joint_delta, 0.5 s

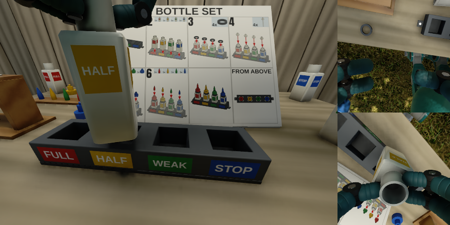R joints 141 37 -82 115 116 -76 -27, 311 61 172, -3 4 -100, -67 74 5, 21, tips 0 -21 129, 12 17 131, -12 17 131. L joints 162 103 -95 124 -51 109 -32, 322 300 305, 0 0 -100, 0 -100 0, 44, tips 0 31 129, 12 -30 130, -12 -30 130. Torso joints 390. Base. Head 0 25. Camera 189 0 148, 91 0 -42, 0 -100 0

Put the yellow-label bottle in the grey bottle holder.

R504478498488498509505485t500507497i500493497m500493497 L500501500500500500500501t500500500i500500500m500500500
